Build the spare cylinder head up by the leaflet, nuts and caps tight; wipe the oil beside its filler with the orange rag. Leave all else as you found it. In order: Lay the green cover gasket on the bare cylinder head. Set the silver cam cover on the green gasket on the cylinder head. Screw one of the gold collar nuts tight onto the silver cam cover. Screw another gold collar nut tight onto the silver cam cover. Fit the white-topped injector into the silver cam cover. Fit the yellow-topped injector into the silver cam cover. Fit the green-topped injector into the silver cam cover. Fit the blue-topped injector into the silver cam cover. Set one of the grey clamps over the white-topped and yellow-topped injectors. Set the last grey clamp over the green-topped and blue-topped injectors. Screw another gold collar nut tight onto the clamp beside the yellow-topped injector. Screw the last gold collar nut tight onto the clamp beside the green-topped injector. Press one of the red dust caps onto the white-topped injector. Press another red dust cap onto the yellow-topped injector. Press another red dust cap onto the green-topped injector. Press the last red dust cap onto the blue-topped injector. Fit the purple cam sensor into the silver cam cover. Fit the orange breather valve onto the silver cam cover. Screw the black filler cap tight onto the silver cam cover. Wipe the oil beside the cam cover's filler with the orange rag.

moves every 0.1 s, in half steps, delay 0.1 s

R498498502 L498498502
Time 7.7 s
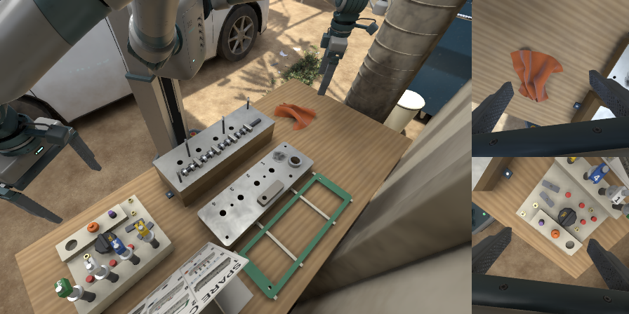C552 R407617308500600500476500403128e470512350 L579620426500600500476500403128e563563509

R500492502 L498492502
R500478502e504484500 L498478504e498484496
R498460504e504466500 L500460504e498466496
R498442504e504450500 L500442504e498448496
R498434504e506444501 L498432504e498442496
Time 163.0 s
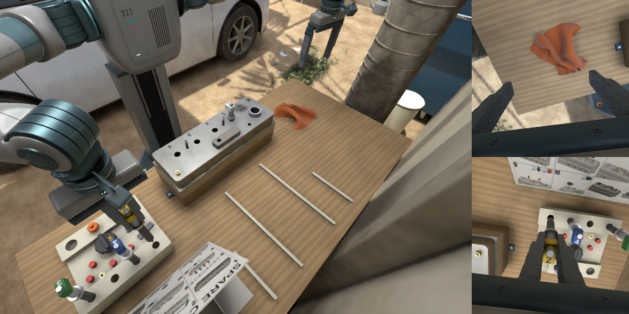C552 R443614292501600499428500431018e360553313 L576614453500600500417500445128e558560535

R505394523e519454506
R522418555e528462505
R538446591e534468504
R552470625e548478502
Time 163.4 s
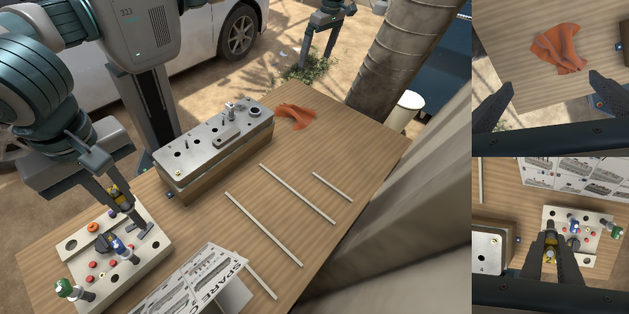C552 R445598296501600499428500431018e363546314 L576614453500600500417500445128e558560535

R558482642e556478503
R563488650502500500500e566476504
R563490652e576472507
R563492654e585472510
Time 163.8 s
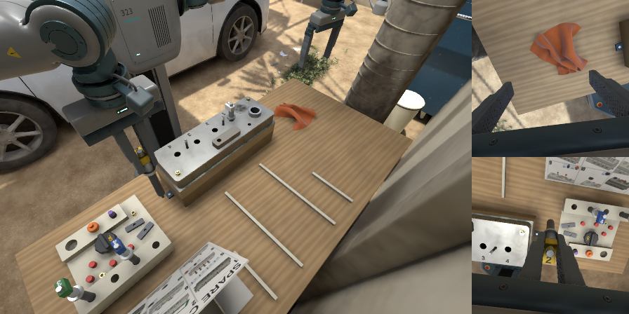C552 R455595319501600498428499431018e372542315 L576614453500600500417500445128e558560535

R563492654e593472513
R563492654502500500500e601472518
R563492652e608470525
R563492652e613470531
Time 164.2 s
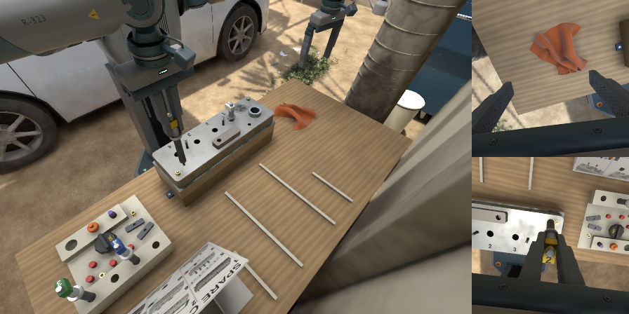C552 R465595343500600499428499431018e387537317 L576614453500600500417500445128e558560535

R565492653e618468538
R563492652e621468546
R560498646e619474550
R545524614e596494539
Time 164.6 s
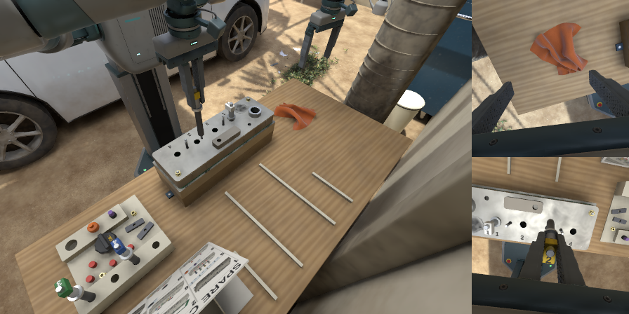C552 R476594368500600499428499431018e406531325 L576614453500600500417500445128e558560535

R529546578e570518522
R513546540e539522509
Re520518502
hold
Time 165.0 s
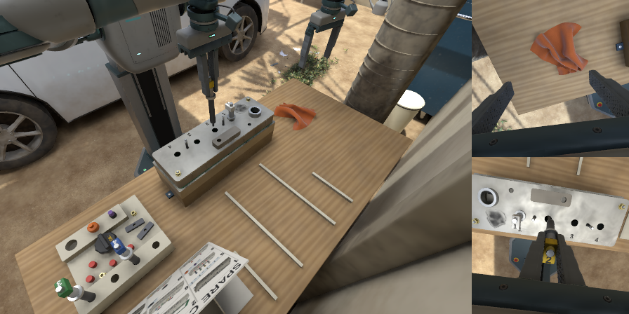C552 R481600381500600499428499431018e415533328 L576614453500600500417500445128e558560535

hold
hold
hold
R498512500502500500500
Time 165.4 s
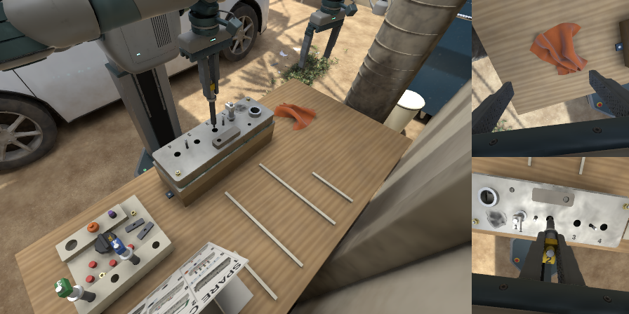C552 R481601381500600499428500431018e415533328 L576614453500600500417500445128e558560535

R500526498
R500536498
R500534498502500500500
R498528500
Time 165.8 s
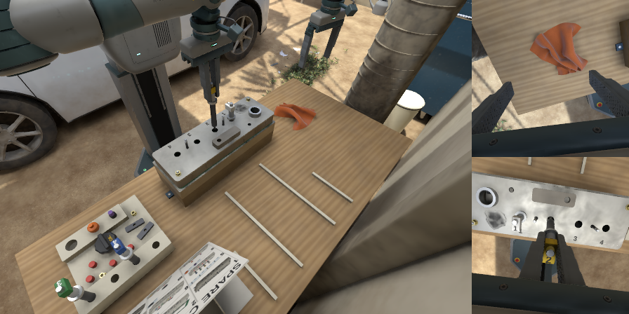C552 R482605381500600500428500431018e416537327 L576614453500600500417500445128e558560535

R496524502
R496526502
R496530502
R498536500
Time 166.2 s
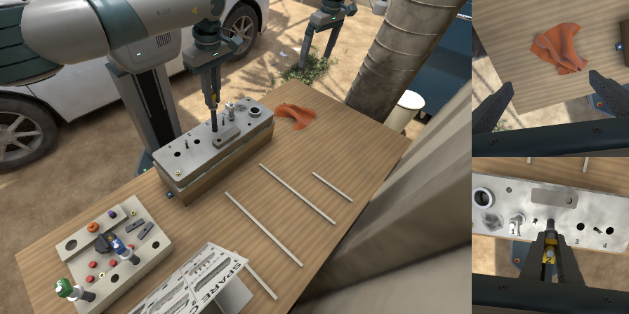C552 R482610381500600501428500431018e417540326 L576614453500600500417500445128e558560535

R498542500
R498542500e510522499
R496538502
R496532502
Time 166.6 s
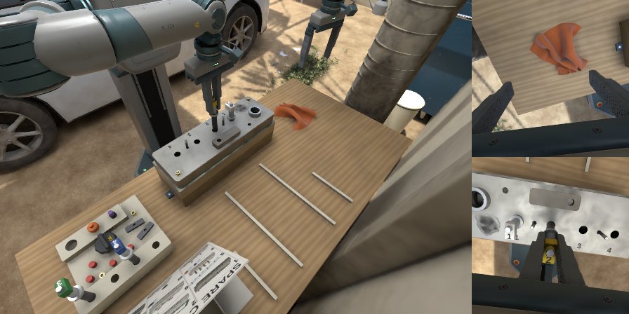C552 R482617381500600501428500431018e418544325 L576614453500600500417500445128e558560535

R496530502
R496530500
R498534502
R498536500
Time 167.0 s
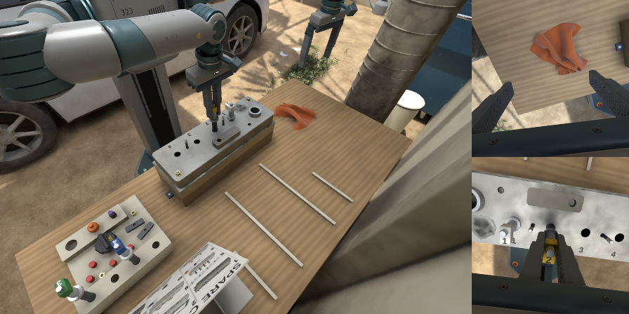C552 R482623381500600501428500431019e418547325 L576614453500600500417500445128e558560535

R496534502
R496524502
R496512502
hold
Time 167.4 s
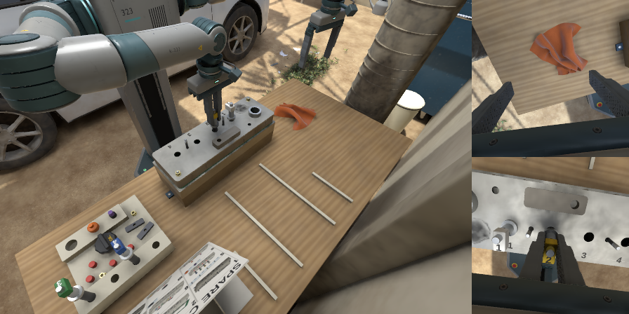C552 R482628381500600501428500431018e419550325 L576614453500600500417500445128e558560535

hold
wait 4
R496496500
hold
hold
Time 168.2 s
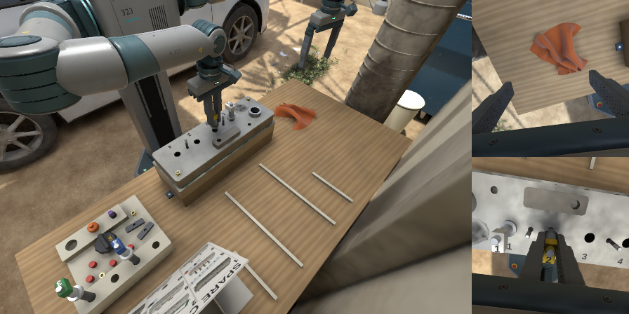C552 R481629381500600501428500431018e419550324 L576614453500600500417500445128e558560535

R496500500
R496504502
R496508502
R496510502
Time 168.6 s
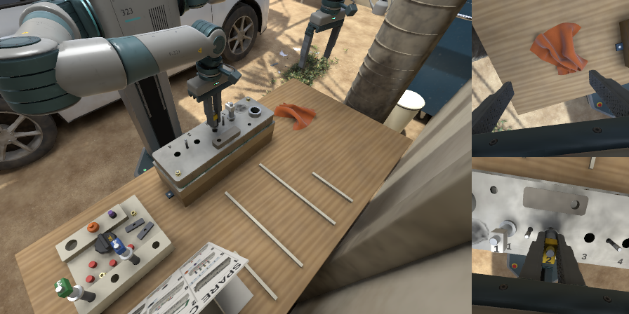C552 R481629381500600501428500431018e419551324 L576614453500600500417500445128e558560535

R496512502
R496512502
R496510502
R496496500
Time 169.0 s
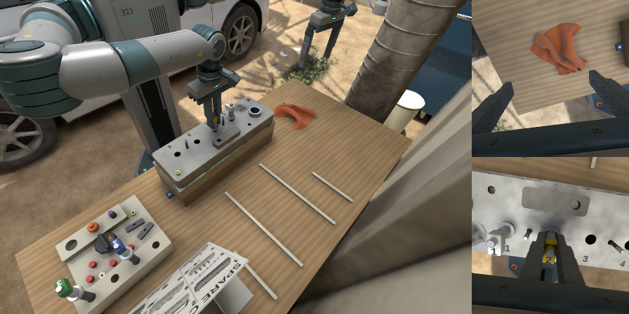C552 R481631381500600501428500431018e419552324 L576614453500600500417500445128e558560535

hold
hold
hold
hold
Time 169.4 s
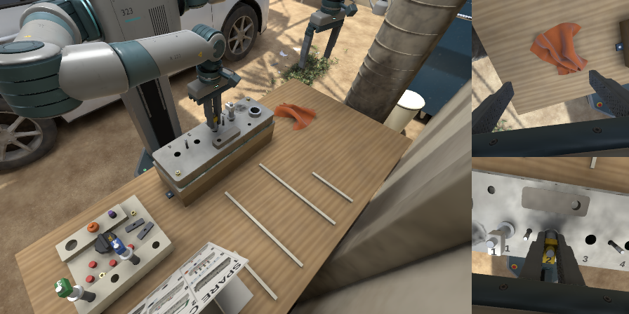C552 R481631381500600501428501431018e419552324 L576614453500600500417500445128e558560535

hold
R498498502500500500514
hold
hold
hold
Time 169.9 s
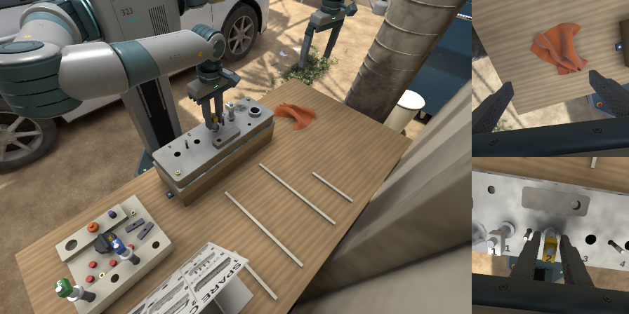C552 R481631381500600501428501431032e419552324 L576614453500600500417500445128e558560535

R496496500
R496472500
R496442500
R498416500
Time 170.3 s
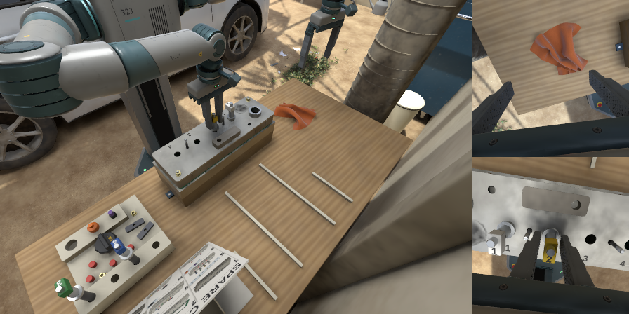C552 R481629381500600501428501431032e418550324 L576614453500600500417500445128e558560535

R496404498
R493402491
R483408476
R464436443
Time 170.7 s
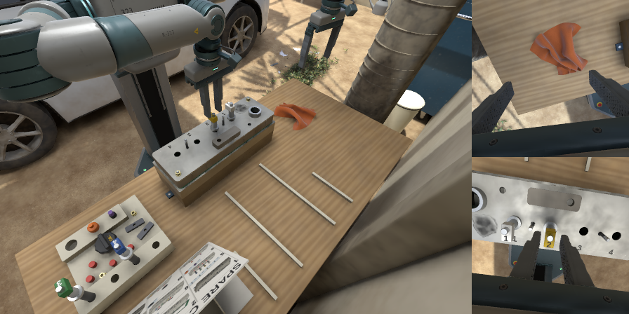C552 R481614380500600501428501431032e415542325 L576614453500600500417500445128e558560535

R442464407e409492467
R426492379e382512456
R415504365
R411510361
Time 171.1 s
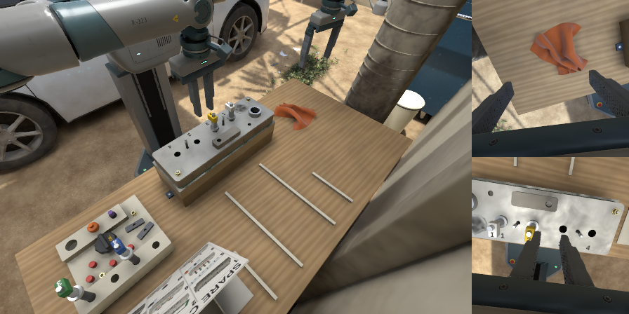C552 R473608365500600501428501431032e398542318 L576614453500600500417500445128e558560535

R411512361
R414512359498500502500
R414512359e383526486
R414512359
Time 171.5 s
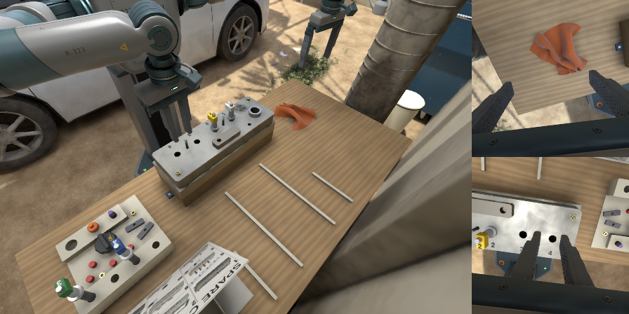C552 R459610342500600501428501431032e376548313 L576614453500600500417500445128e558560535

R412512359
R412510359
R412512359
R414510359e425524505
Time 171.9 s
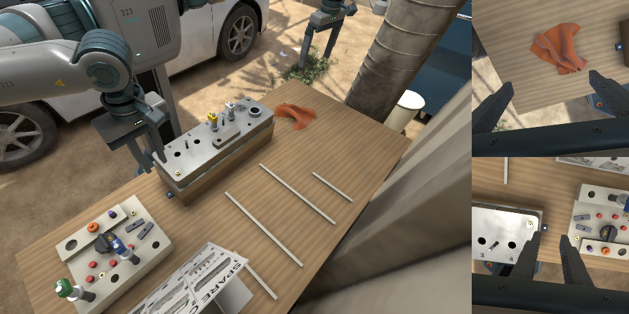C552 R446613319500600501428501431032e359552313 L576614453500600500417500445128e558560535

R414512359e437518507
R414512359e445514508
R414512359
R414510359
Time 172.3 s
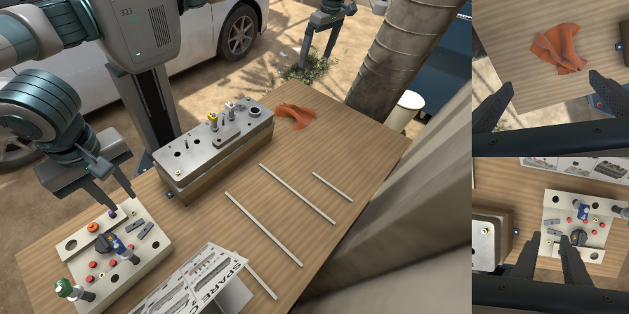C552 R432615296500600501428501431032e349555314 L576614453500600500417500445128e558560535

R416510359
R416510359496500500500
R419514366e502508498
R434536392
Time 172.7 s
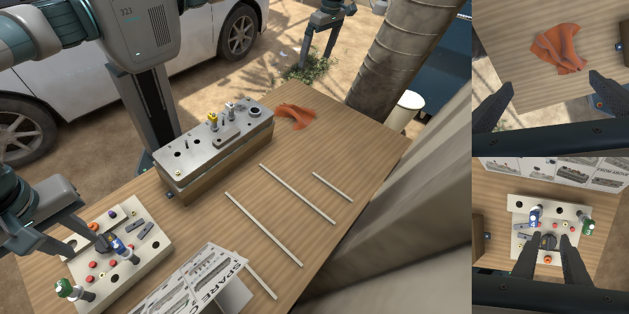C552 R419617273500600501428501431032e345558315 L576614453500600500417500445128e558560535

R454556426
R476552461
hold
R498510496
